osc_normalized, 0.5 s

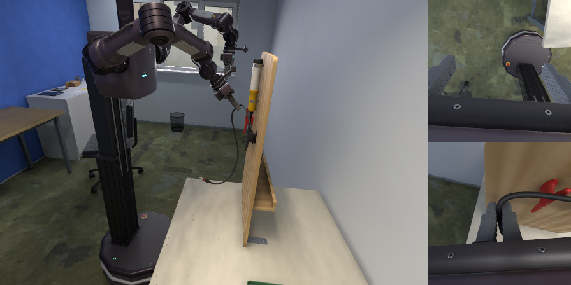R 567 -3 477, 66 14 -74, 37 -91 16, 6. L 464 327 562, 0 0 -100, 0 -100 0, 110. Base. Camera 652 -982 760, -16 89 -43, 98 21 6

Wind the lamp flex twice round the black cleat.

[0.055, -0.147, -0.735, 0.012, 0.002, -0.033, 0.91, 0.002, 0.003, -0.002, 0.000, 0.000, 0.000, -1.00, 0.000, 0.000, 0.000]
